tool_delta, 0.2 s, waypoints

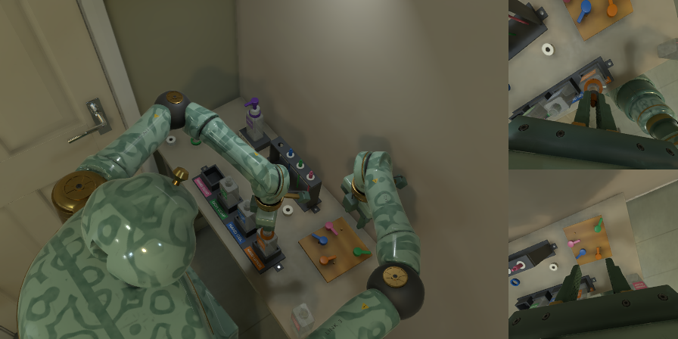R 251 974 534, 0 100 1, 44 1 -90, 43. L 31 1031 541, 0 100 0, -19 0 -98, 11. Base. Camera 2025, 0 82 57, 100 1 0

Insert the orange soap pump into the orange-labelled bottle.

R500500500 L501500515500500500497 B500500500
